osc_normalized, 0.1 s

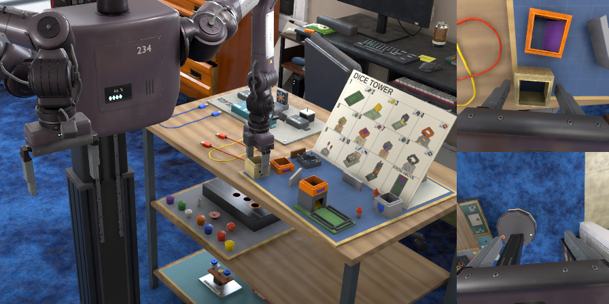R 366 -248 1211, 0 0 -100, 0 -100 0, 110. L -33 485 843, 0 0 -100, 100 -6 0, 78. Base. Camera 1440 -571 1861, -74 48 -48, 53 85 2

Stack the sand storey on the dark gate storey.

[0.000, 0.000, 0.000, 0.000, 0.000, 0.000, -1.00, -0.005, 0.000, -0.008, 0.000, 0.000, 0.000, -0.42, 0.000, 0.000, 0.000]
